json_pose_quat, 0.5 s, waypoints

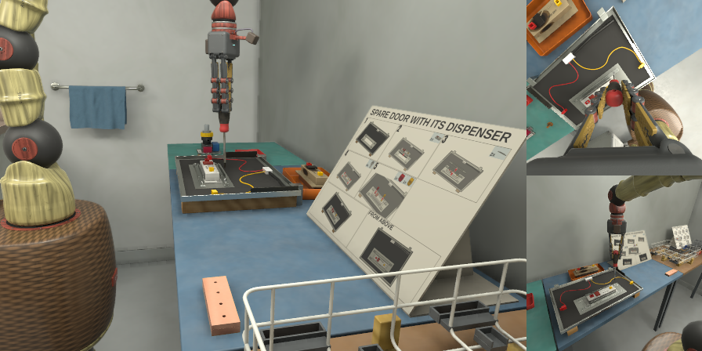R 507 23 222, 0 0 -100, -49 -87 0, 30. Camera 431 -1037 301, 17 95 -25, 99 -17 2
{"arm": {"position": [0.507, 0.023, 0.222], "rotation": [0.002, 0.967, -0.255, 0.003], "gripper": 0.030}}

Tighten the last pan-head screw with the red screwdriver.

{"arm": {"position": [0.508, 0.023, 0.207], "rotation": [0.002, 0.967, -0.255, 0.002], "gripper": 0.000}}
